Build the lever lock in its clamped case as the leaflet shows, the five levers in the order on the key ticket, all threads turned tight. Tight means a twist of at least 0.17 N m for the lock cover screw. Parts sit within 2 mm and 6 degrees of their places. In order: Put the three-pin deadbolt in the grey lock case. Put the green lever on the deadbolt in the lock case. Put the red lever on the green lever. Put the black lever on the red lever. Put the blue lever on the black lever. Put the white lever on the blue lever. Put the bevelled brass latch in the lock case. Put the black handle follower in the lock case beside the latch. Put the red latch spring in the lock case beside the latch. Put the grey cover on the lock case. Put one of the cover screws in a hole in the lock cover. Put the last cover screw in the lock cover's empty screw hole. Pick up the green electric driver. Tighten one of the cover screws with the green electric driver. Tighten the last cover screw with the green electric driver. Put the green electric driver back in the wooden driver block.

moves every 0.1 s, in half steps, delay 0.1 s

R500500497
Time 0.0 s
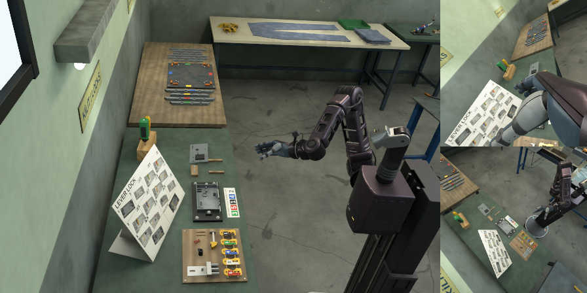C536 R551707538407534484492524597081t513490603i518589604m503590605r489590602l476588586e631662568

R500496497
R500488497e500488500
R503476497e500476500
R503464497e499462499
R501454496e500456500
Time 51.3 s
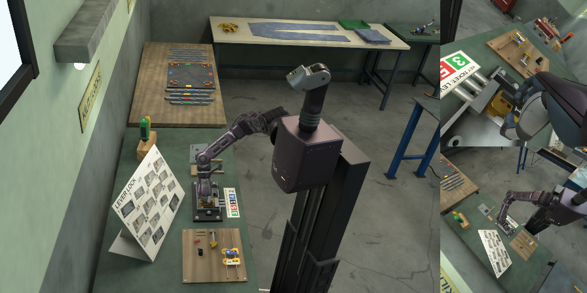C536 R507810577504600501509501400014t514520591i514557592m506537554r492535548l482535544e549724613

hold
hold
R499504499
R499508499500500497500
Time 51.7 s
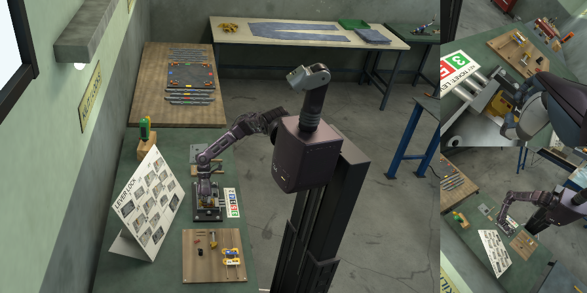C536 R507810577503600501509501400014t514520591i514557592m506537554r492535548l482535544e549724613

R500512497
R500512497
R501512499
R500510500
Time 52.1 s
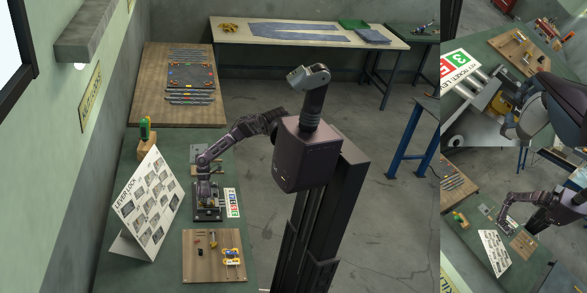C536 R507813577505600501509501400014t514520591i514557592m506537554r492535548l482535544e549726611

R501506499
hold
hold
Rt500502499i500496498
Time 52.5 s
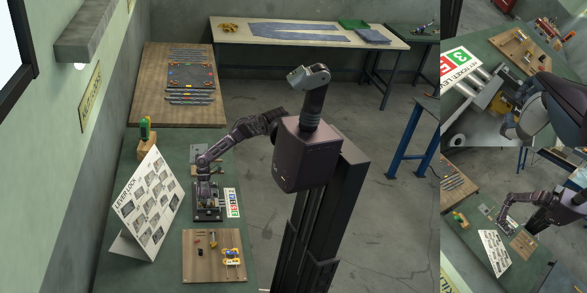C536 R507814577505600501509501400014t514520591i514557592m506537554r492535548l482535544e549727611

Rt500501500i500499500
Rt500499500i500501500
Rt500496500i500503500
Ri500504500
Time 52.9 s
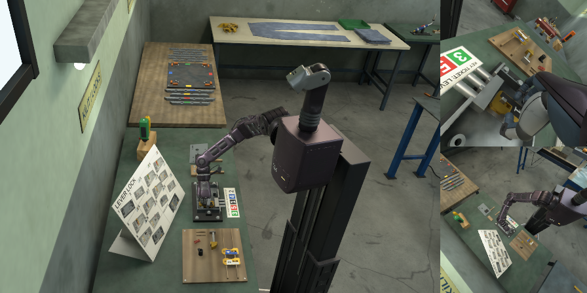C536 R507814577505600501509501400015t514520591i514557592m506537554r492535548l482535544e549727611

Rm500500504r500500502l500499502
Rm500500505l500498503
Rm500500505r500499505l500499502
R500496497m500500504l501499503
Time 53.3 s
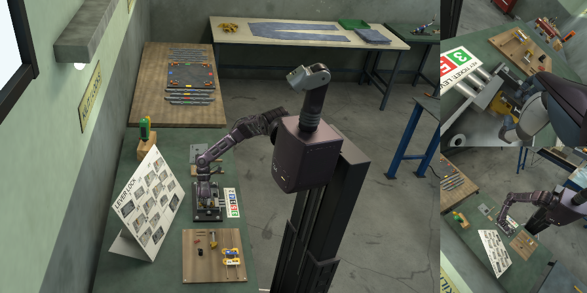C536 R507814577505600501509501400020t514516591i514561592m506537559r492535551l482533546e549727611

R499478499t499501500r500499504
R503458494502500504500m500500502
R513442471504500517500l500500501
R528440439506500532500l500500501
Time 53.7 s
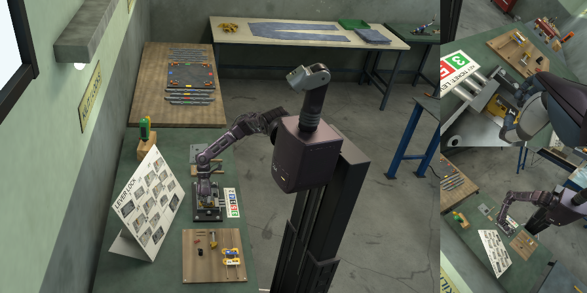C536 R507809576503600502509502400019t513517591i514561592m506537562r492534555l483533549e549724613

R543452407502500542500l500500501
R553466384497498545500l500500501
R557478368486498539500
R555484361480498531500e587572466
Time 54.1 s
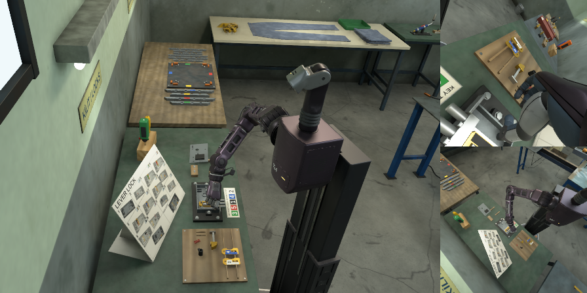C536 R515801559477597503509505401019t513517591i514561592m506537562r492534555l482533550e554715619

R554494363479498511500e578590446
R552504364480498493500e550590435
R545518369489498474500e520592421
R542530376497498465500
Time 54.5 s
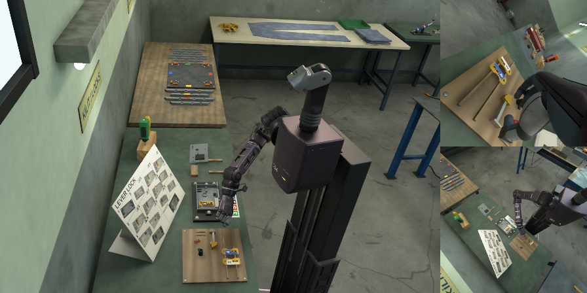C536 R525800533472595490509492401019t513517591i514561592m506537562r492534555l482533550e568731610

R534538391508498464500
R528542412515500468500
R519538437517500475500
R515530457513500482500
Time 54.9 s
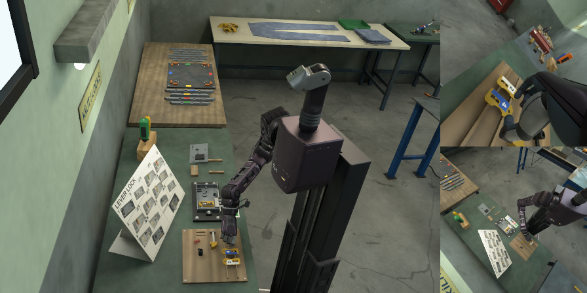C536 R531807514494600495508496400019t513517591i514561592m506537562r492534555l482533550e568746592

R509516475508500491500
R504506490504500496500
hold
hold
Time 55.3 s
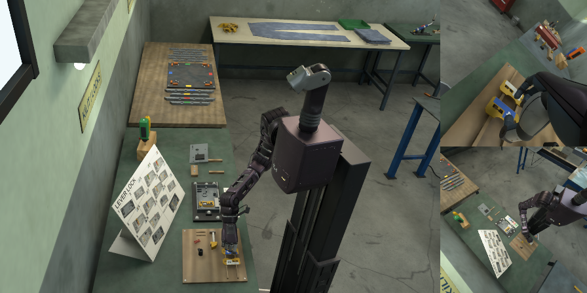C536 R533810510500600501508501400019t513517591i514561592m506537562r492534555l482533550e566751585

R499512499
R499522499
R499528499
R500526497
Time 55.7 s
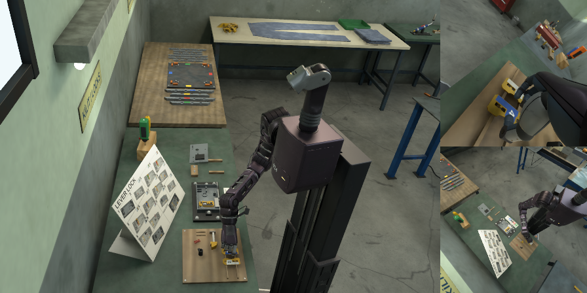C536 R533813510500600501508501400019t513517591i514561592m506537562r492534555l482533550e566751584

R500522497
R500516497
hold
hold
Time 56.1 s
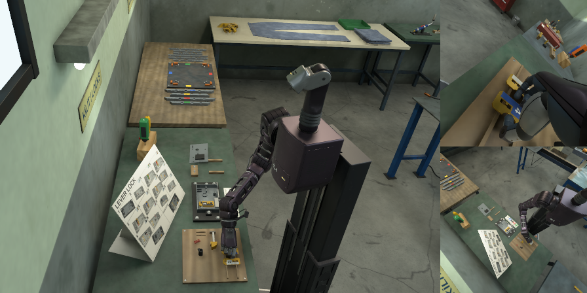C536 R533817510500600500508500400019t513517591i514561592m506537562r492534555l482533550e565752583

hold
Rt501505500i500495500
hold
Ri500495500
R501500499i501495500
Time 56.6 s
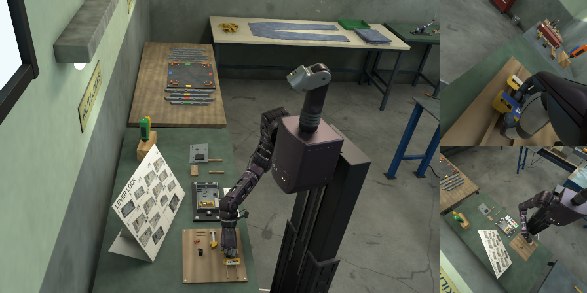C536 R533817510500600500508500400013t514521591i514557592m506537562r492534555l482533550e565752583

Rt500498499i500498499
Rt500501498i501497498m500500499r500500499l500501499
Rt500503498i500497498m500500497r500500497l501500498
Rt500505499i500496499
Rm500500497l500500498
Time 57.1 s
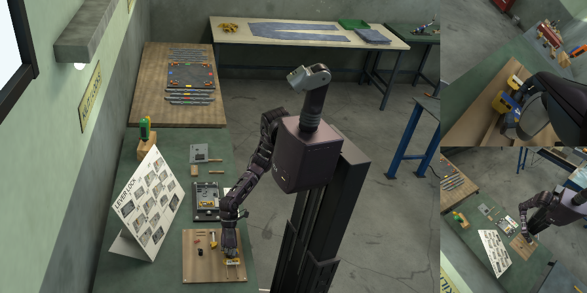C536 R533817510500600500508500400012t514521590i514555591m506537560r492534553l483533548e565752583

Rt500503499i501495499m500500497r500500498l500500498
Rr500500498l500500498
R500492500m500500497r499500498l500500498
R499474501
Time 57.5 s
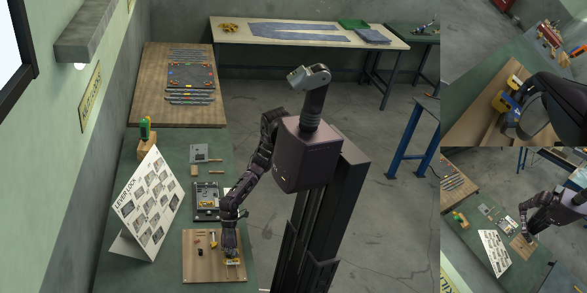C536 R533817510500600500508500400012t514522591i515555592m506537557r492534551l482533546e565752583

R490456520m500500498r500501498l500501499e502486528
R477448552499500499500e492470554
R465452587499498499500e479452578
R458460607e469438588
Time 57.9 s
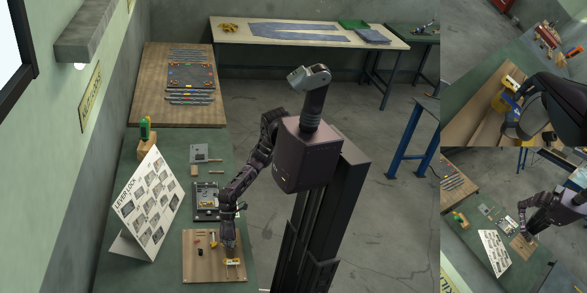C536 R531809517500600500508500400012t515522591i515555592m506537555r492535549l482534545e565749588

R454472614499496499500r499501499l500501499e466432585
R454484617e467430575
R454492617500496497500e471434562
R454500617
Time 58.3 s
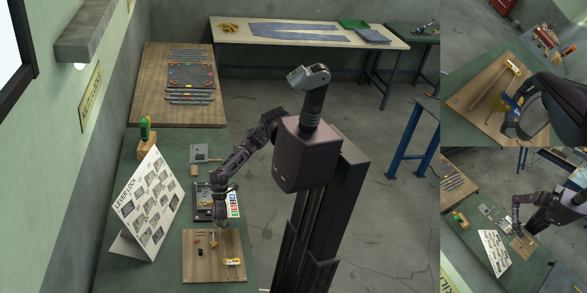C536 R522804539501600499510499401012t515522591i515555592m506537555r491535548l482535544e559737604

R452506616500498497500t500502499m500501500
R452512616500498497500t499501499i500497498m500500501r500500501l500500501
R458516607r500500502l500499501
R462516593500496500500m500500502
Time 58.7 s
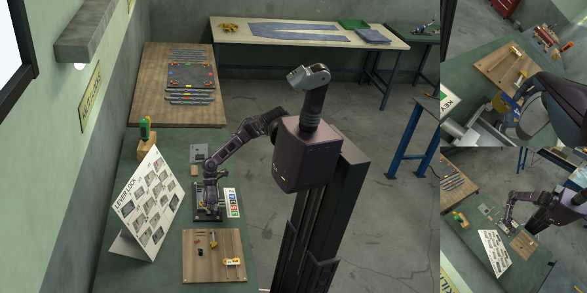C536 R513805561503600498512498401012t514522591i514555592m506537555r491535549l482535544e555727612

R471514574t500501499l501499501
R479512554500498500500
R488508532
R492504515
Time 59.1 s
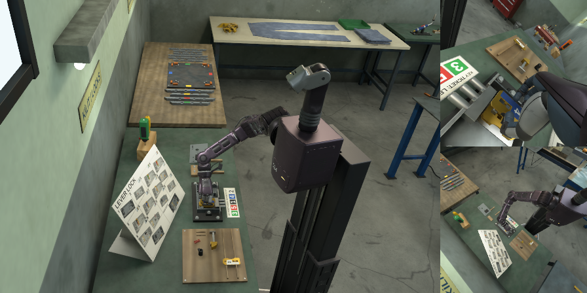C536 R508808575503600498513497401012t515522591i514555591m506537557r491535550l482534545e553726612

R497500503
hold
hold
R500502497506498500500
R498506496507496498500
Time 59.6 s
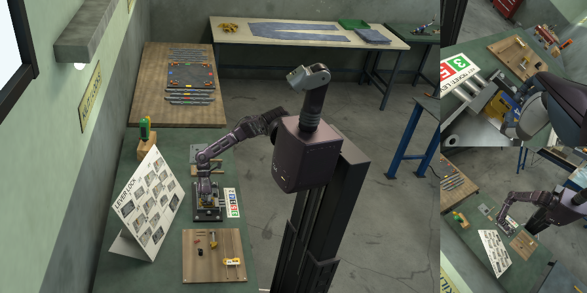C536 R507808576503600498513498401012t515522591i514555591m506537557r491535550l482534545e552727612

R498506496506496500500
R498506496503498500500
R500504497
R500504497
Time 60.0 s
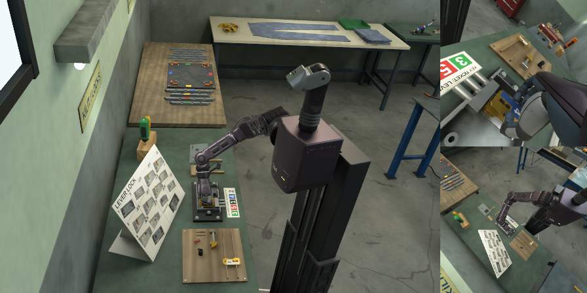C536 R507810576503600501515501401012t515522591i514555591m506537557r491535550l482534545e551727611

R501504499
hold
R501502499
hold
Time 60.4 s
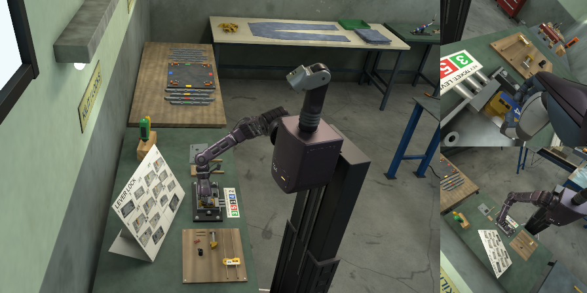C536 R507810576503600502515501401012t515522591i514555591m506537557r491535550l482534545e551728611

hold
hold
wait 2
R500498497500500494500
R500498497501500490500
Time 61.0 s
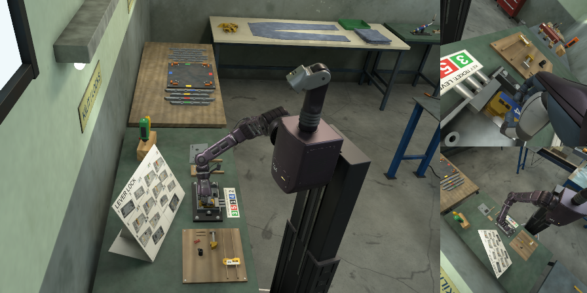C536 R507811576504600502515501401012t515522591i514555591m506537557r491535550l482534545e551728610

R498498496502500486500
R497500497502500486500
hold
hold
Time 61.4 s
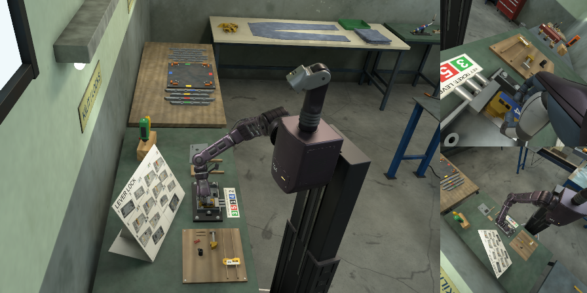C536 R507811576511599502515500401012t515522591i514555591m506537557r491535550l482534545e548729609

R501498499
hold
hold
R500504497
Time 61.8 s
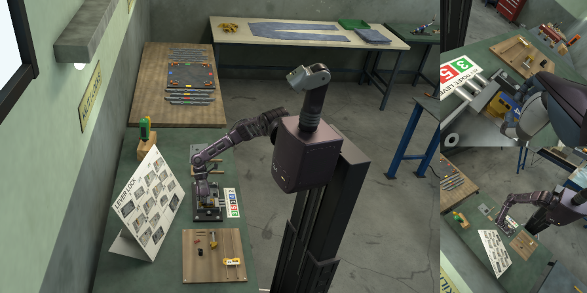C536 R507810576513599502515500401012t515522591i514555591m506537557r491535550l482534545e548729609

R500510497
R500514497
R501512499501500499500
hold
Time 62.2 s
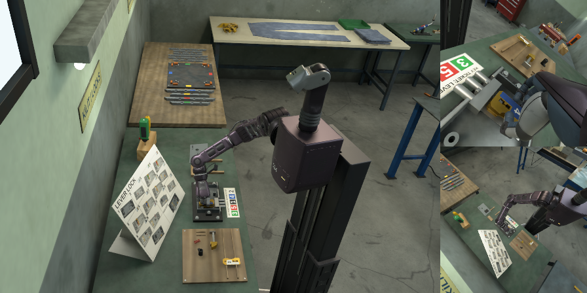C536 R507812576513599502515500401012t515522591i514555591m506537557r491535550l482534545e547730608

hold
hold
R500500497t499501499i500498499
Rt499500500i500499500
Rt500499500i500501500
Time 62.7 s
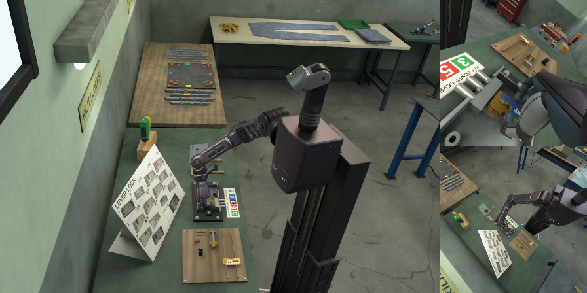C536 R507813576513599503515501401012t515522591i514555591m506537557r491535550l482534545e547731607

Rt500496500i500503500
Rt500495500i499507500m500500501r500500501l500500501
Rm500499503r500500502
Rm500499504l500500501
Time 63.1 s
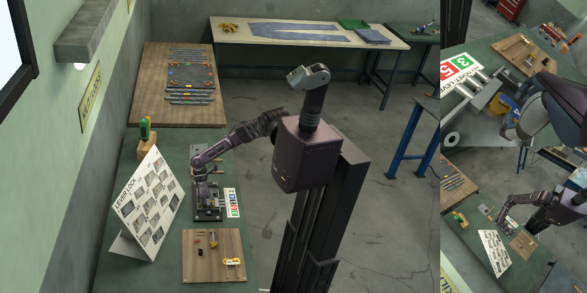C536 R507813576513599503515500401017t514518591i514558592m506537557r491535550l482534546e547731607

Rm500500504r500500502l500500501
R501496499l500500501
R501480499r500500502l500500501
R503460494500500503500l500500501
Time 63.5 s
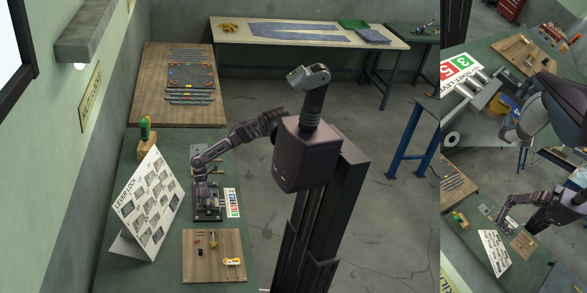C536 R507813576513599503515501401020t514517591i514562592m506537561r491535553l482533547e547731607

R513446471501500517500m500500501l500500501
R525446439502500534500r500499501l500500501
R542456406500502548500l501500501
R548468384494502551500
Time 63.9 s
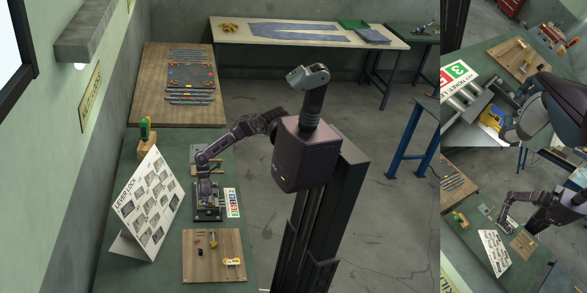C536 R509805572503600504515503401021t514517591i514562592m506537562r491535554l481533548e552724614

R551476371484502548500r500499501l501500501
R551482366477502541500e583548470
R550490367474502525500e577566451
R547496364475502510500e563574436
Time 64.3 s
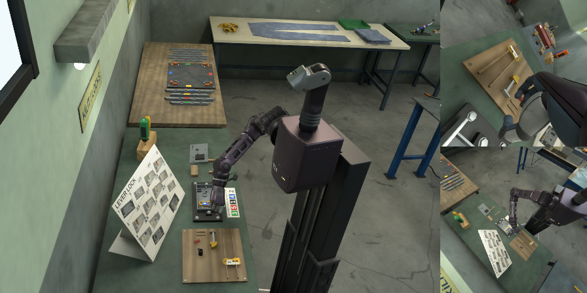C536 R517800549473596497513500401021t514516591i514562592m506537562r491534555l482533549e565726613

R544504365480500493500e534576423
R541512365486500477500e517578413
R538524370497500468500e503580398
R535534378509502466500
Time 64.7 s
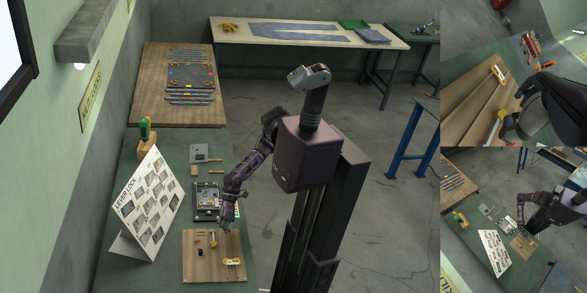C536 R526800523473595484512487402021t514516591i514562592m506537562r491534556l482533550e574741599

R528538397518502468500
R522538415523502475500
R517532440520502481500
R512524457515500486500
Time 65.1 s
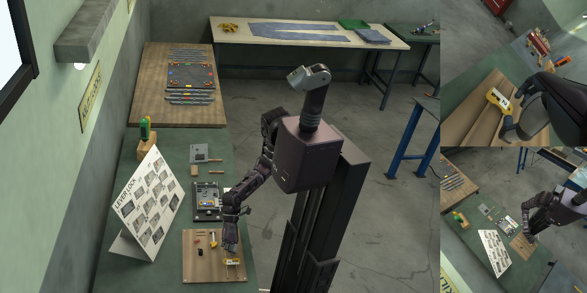C536 R532807503494600493508493401021t514516591i514562592m506537562r491534556l482533550e573753578

R507514477508500491500
hold
hold
hold
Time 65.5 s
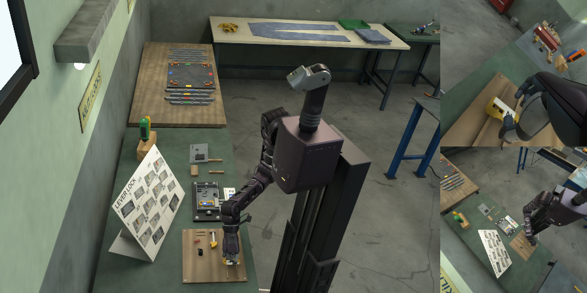C536 R534810498500600500508500400021t514516591i514562592m506537562r491534556l482533550e571756571

hold
hold
R499502499
hold
hold
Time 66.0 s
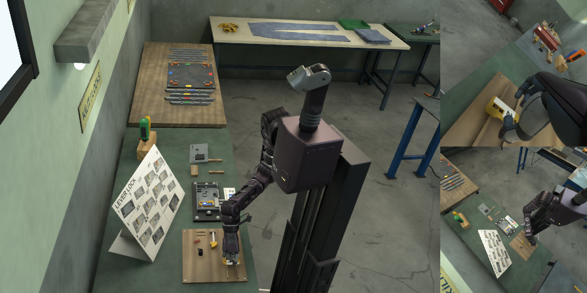C536 R534810498500600500508500400021t514516591i514562592m506537562r491534556l482533550e571756571

hold
R499510499501500501500
R500522500
R501528499
R500526497
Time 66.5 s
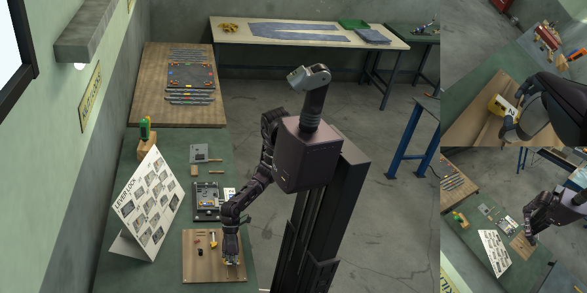C536 R534813498500600500508500400021t514516591i514562592m506537562r491534556l482533550e571756571

R500520497
R500516497
hold
hold
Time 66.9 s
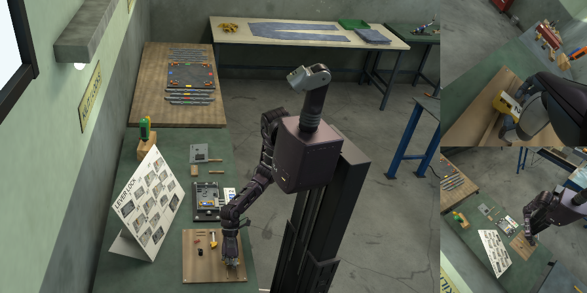C536 R534817498500600500508500400021t514516591i514562592m506537562r491534556l482533550e570756570

hold
Rt500505500i501495500
hold
Ri501495500
Rt500502500i500495500
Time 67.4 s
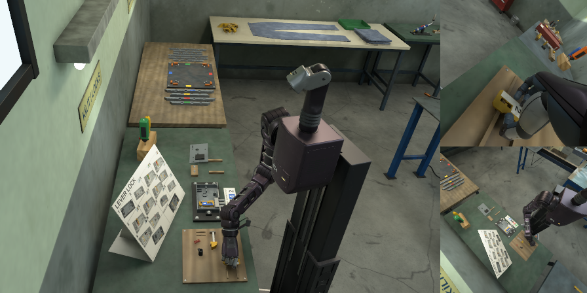C536 R534817498500600500508500400015t514520591i514558592m506537562r491534556l482533550e570756570

Rt500499500i500499500
Rt500500499i500498499m500500499r500500499
Rt500502498i501497498m500500497r500500497l500500498
hold
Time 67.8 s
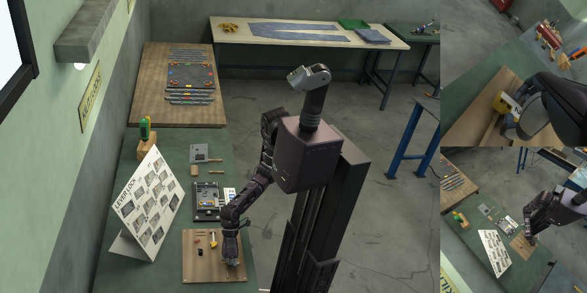C536 R534817498500600500508500400014t514520591i514556591m506537562r491534555l482533550e570756570

Rt500504499i501495499m500500497
Rm500500497r500500498l500500498
Rr500500498
R500492500m500500497r500500498l501501498
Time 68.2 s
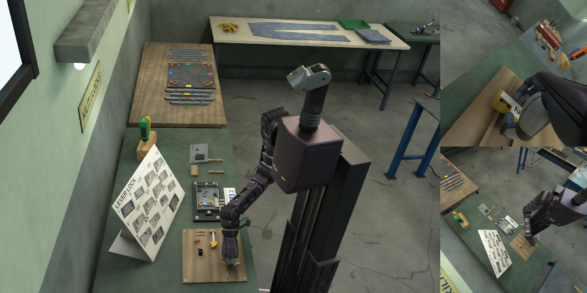C536 R534817498500600500508500400014t514521591i515556592m506537558r492534552l482533547e570756570

R499474501e507498504
R491458522m500500498r500501498l500501498e504494522
R480452555e494484548
R469456588500498497500e481472577
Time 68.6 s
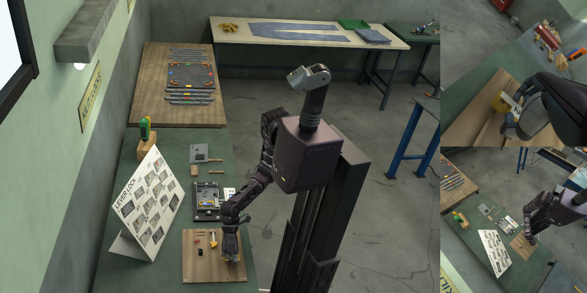C536 R533811501500600500508500400013t514521591i515556592m506537555r492534550l482535545e571756571

R462462608e475462591
R458472616500496497500m500501499r500501499e474456592
R459480617
R459488617501496499500
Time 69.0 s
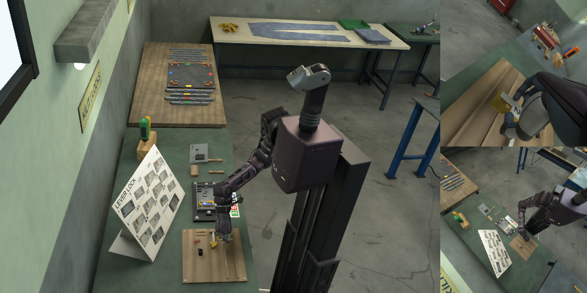C536 R526805521501600500509500400014t514521591i515556592m506538554r492535549l482535544e567749587

R458494618501496499500
R457500620e478448561
R457506620501498499500e483454549
R458510618501496499500e482462538
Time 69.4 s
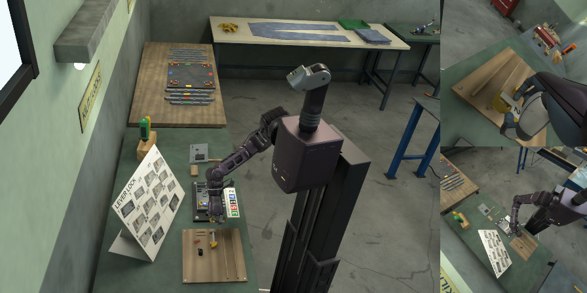C536 R518804544502600500511500401014t514521591i515556592m506538554r492535548l482535544e563739602

R458514618
R462514608
R465516595501498499500
R474512574
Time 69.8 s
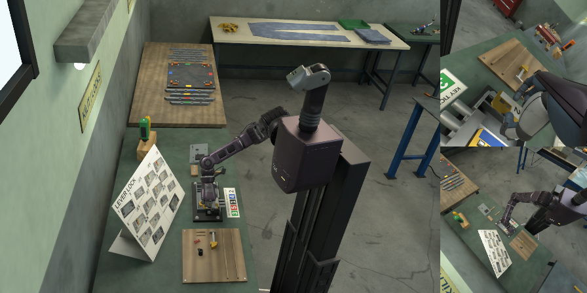C536 R511806566503600500513500401014t514521591i515556592m506538554r492535548l482535544e559733608

R480510555501498499500
R489506533
R495502514
hold
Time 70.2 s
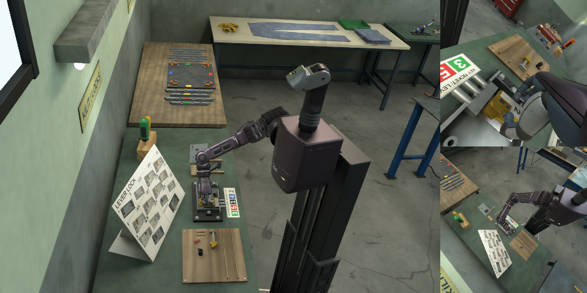C536 R507808576503600500514499401014t514521591i515556592m506538554r492535548l482535544e556732609

hold
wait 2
R500504497499504501500
R499506499497508503500
R500506497
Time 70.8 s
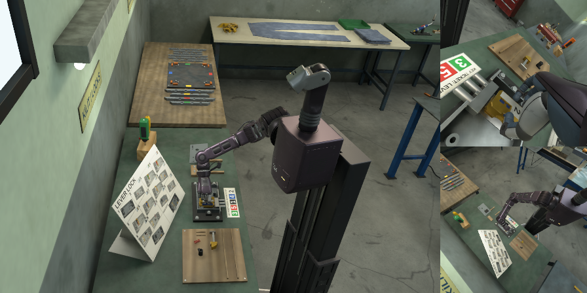C536 R507808577503600500514500401014t514521591i515556592m506538554r492535548l482535544e556732609

R500504497
R500504497
R500504497
R501504499
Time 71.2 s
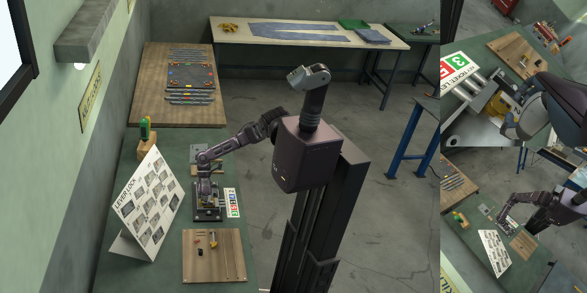C536 R507809576502600499511499401014t514521591i515556592m506538554r492535548l482535544e557732608

R501504499
hold
hold
hold
